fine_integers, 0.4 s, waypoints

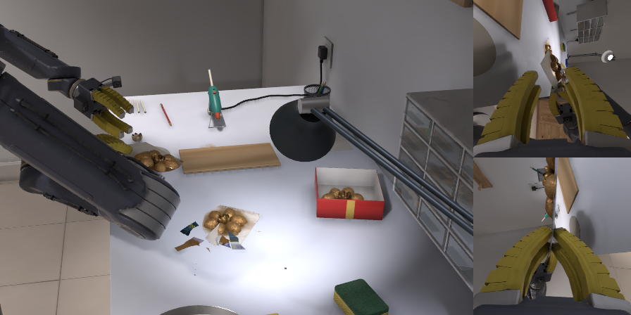R 411 126 112, 86 49 -16, -24 9 -97, 0. L 442 231 135, 48 -83 -27, 4 -28 96, 45. Camera 141 -1226 805, 34 82 -47, 92 -38 0
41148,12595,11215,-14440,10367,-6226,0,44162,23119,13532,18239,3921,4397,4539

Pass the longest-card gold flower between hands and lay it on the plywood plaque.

41144,12599,11225,-14436,10361,-6243,0,42327,21202,11256,15947,6550,2498,4463
